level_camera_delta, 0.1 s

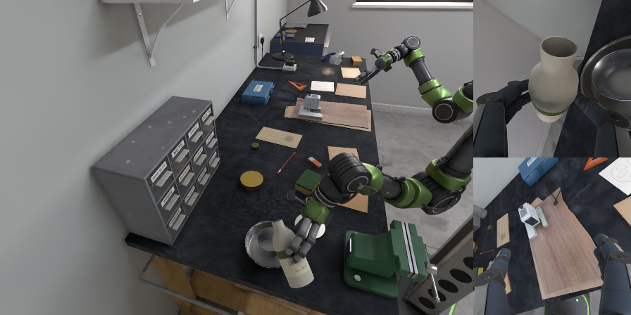R 583 516 1157, -67 73 13, 57 39 72, 126, tips 0 -75 146, 12 74 147, -12 74 147. L 106 570 305, -60 49 -64, -2 79 62, 55, tips 0 36 145, 12 -35 146, -12 -36 146. Camera 697, -3 65 76, 100 5 0

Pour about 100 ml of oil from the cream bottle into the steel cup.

R500500500 L501512497479500489485t500481496i500515497m500515497
